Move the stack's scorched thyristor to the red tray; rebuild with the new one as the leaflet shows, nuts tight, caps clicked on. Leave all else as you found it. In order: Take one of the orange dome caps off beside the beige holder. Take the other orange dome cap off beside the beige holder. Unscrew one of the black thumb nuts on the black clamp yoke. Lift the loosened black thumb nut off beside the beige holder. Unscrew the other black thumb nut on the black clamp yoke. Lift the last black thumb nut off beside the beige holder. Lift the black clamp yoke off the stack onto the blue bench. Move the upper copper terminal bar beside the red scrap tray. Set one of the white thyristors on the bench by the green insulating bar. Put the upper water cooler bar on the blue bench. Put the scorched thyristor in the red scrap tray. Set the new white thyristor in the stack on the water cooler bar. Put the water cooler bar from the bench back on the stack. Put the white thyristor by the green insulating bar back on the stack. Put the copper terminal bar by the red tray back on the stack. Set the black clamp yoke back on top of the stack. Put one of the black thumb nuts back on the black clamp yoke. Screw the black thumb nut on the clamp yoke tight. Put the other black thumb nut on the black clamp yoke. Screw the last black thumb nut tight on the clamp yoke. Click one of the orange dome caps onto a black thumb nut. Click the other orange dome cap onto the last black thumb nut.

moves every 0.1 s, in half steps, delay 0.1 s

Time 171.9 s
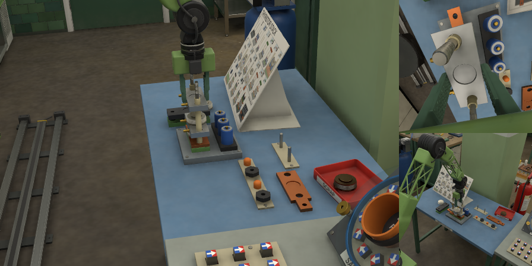C528 R490665602500600500599500516052e416512588

R500544500
R500528500
R497512500
hold
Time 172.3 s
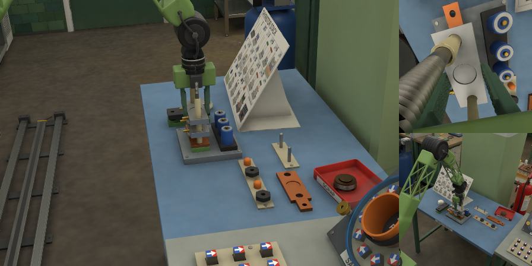C528 R490674602500600500599500516052e422517589

hold
hold
R500502500500500500516
hold
hold
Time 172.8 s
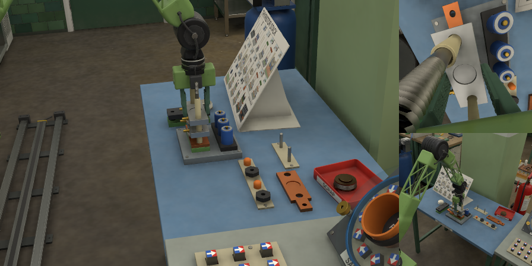C528 R490674602500600500599500516055e423517589

hold
R500486500
R500464500
R500436500
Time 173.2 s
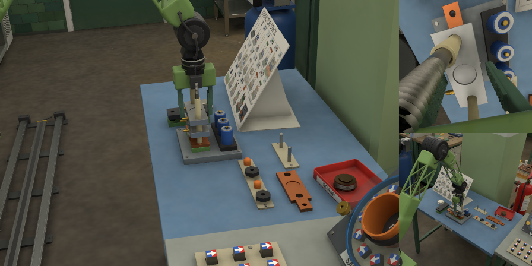C528 R490673602500600500599500516068e422517589

R500412500
R500396500
R500392500
R500404503
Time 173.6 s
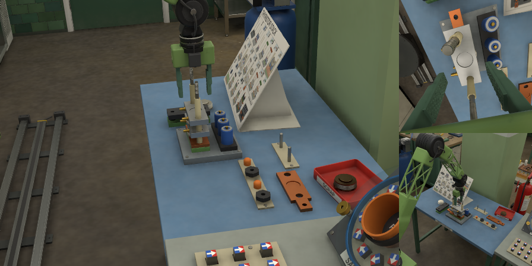C528 R490655602500600500599500516068e411509587

R499422504
R502450521500502500500
R505478545500506500500
R505506572499510502500
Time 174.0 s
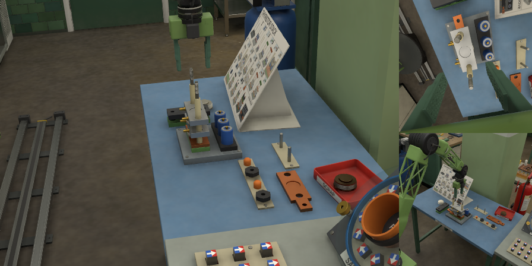C528 R490638604500600500599500515068e401503586

R507528591500512500500
R507542598500512500500
R505550597500512500500
R506554595500512500500
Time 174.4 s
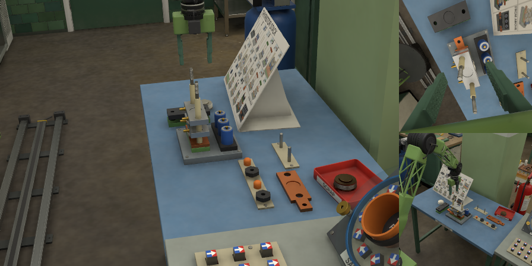C528 R491643622500600499600500507068e405506596

R508558593500512500500
R507560591503512500500
R507564588503514500500
R504568584500514500500
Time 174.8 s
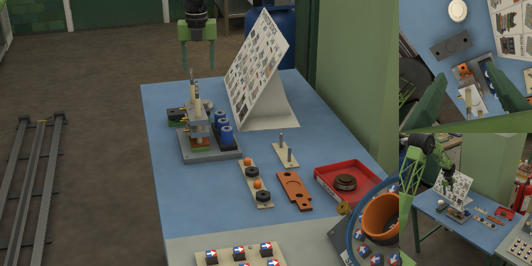C528 R492655642500600499600500498068e413515610

R504572584500512500500
R505574577501512498500
R504580567501512498500
R504574549501510498500
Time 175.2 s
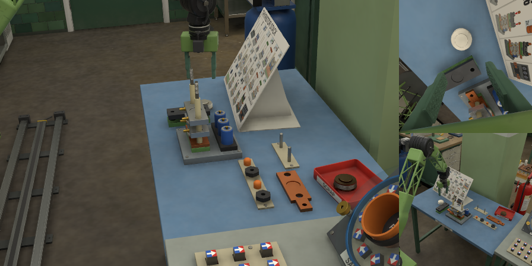C528 R494673662500600499599500486068e423529626

R502560528500508500500
R499536512
R501516506
hold
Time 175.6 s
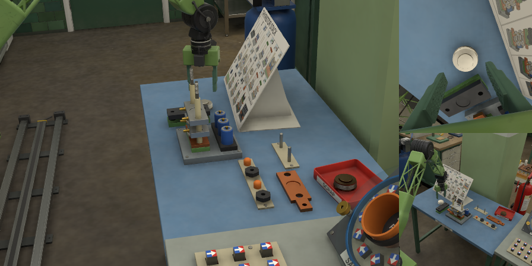C528 R494684668500600499598500482068e426534631

hold
hold
R500518500503502500500
R500538500
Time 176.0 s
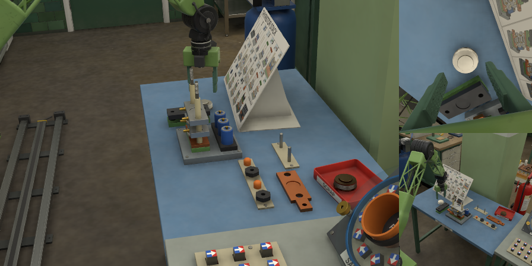C528 R494684668500600500598500482068e427535631

R498554499
R498558499
R500550500
R500536500
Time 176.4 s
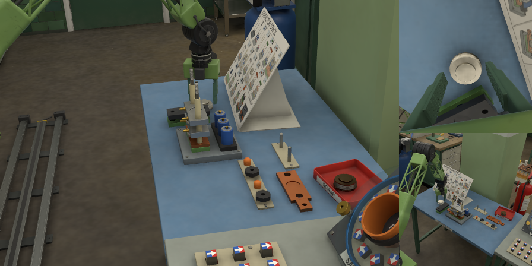C528 R494696668500600500598500481068e431540633

R500516500
hold
R500502500
hold
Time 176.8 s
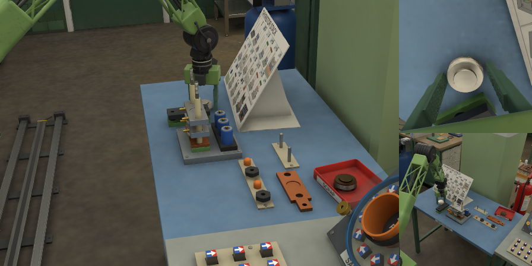C528 R494699668500600501598500481068e433543634

R500500500500500500460
R500500500500500500460
R500500500500500500460
R500500500500500500460
R500500500500500500490
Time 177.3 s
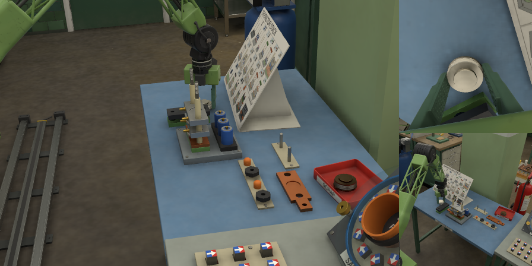C528 R494699668500600501598500481055e433543634

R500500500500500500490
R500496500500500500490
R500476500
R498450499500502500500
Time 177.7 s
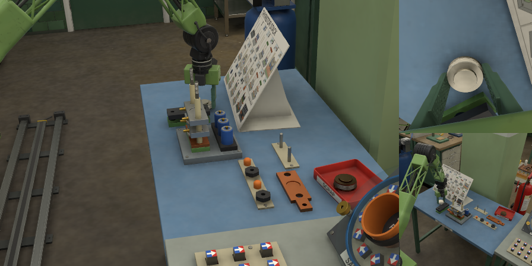C528 R494699668500600500598500481054e433543634

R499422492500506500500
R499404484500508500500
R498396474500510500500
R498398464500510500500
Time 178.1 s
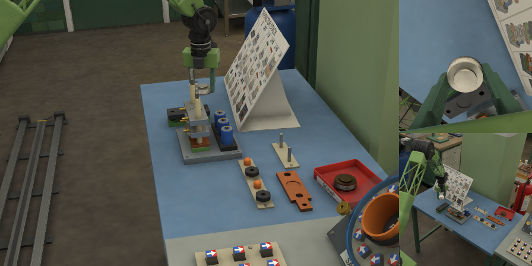C528 R494681666500600501597500477054e427534629

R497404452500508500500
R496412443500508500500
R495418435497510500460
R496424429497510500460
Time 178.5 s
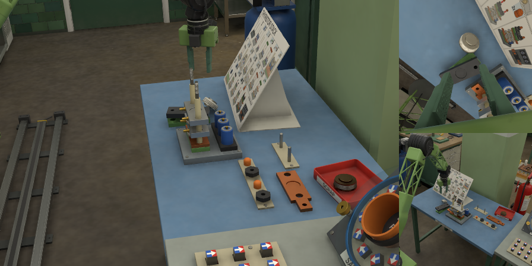C528 R493661655501600501595500470045e417521619

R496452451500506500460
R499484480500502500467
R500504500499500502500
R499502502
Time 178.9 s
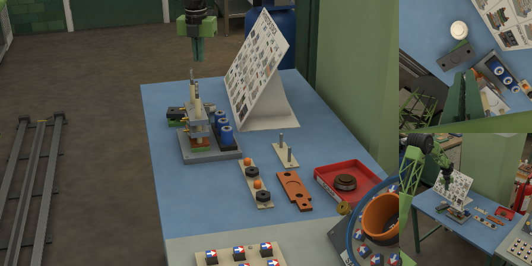C528 R492653646500600500594500466000e412514611

hold
hold
R501516508497496500540
R506534516494490501540
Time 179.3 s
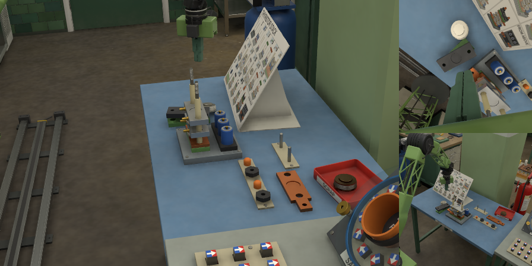C528 R492653646500600500594500467000e412514611

R510554527490486503540
R510566531488482504540
R511576537486480502540
R511580537484478501527
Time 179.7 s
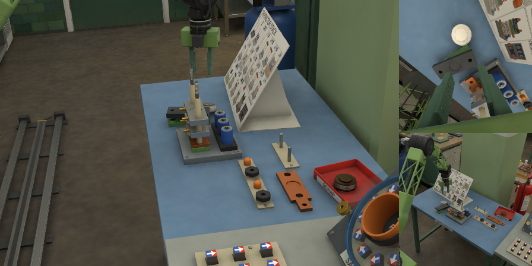C528 R494665652498600492598500478048e418522619

R512576535484480501500
R510572531486482502500
R508556520490486500500
R506536512494490498500
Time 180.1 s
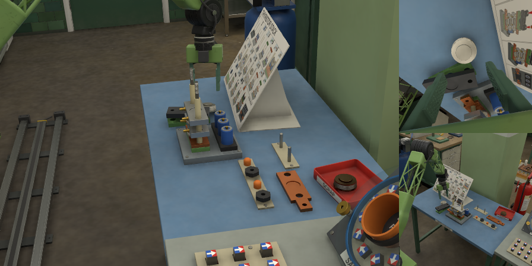C528 R496682660499598481600500492068e427535631

R501518506496494499500
hold
hold
hold
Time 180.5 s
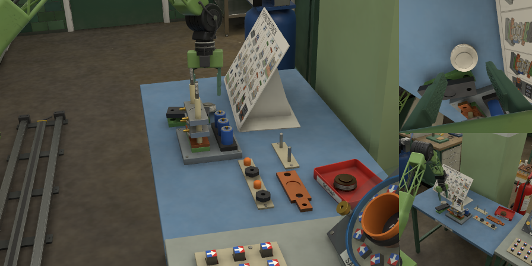C528 R497685661500598479600499496068e429539635

hold
hold
R501500498
hold
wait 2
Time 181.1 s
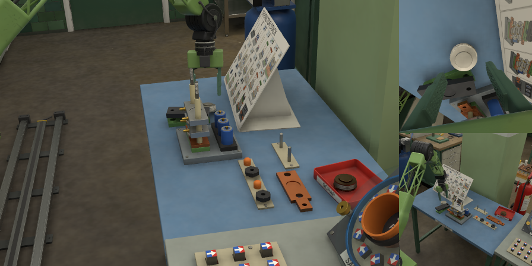C528 R497685660500598479600499496068e429539635

R498516499
R498534499
R500550500
R499552502
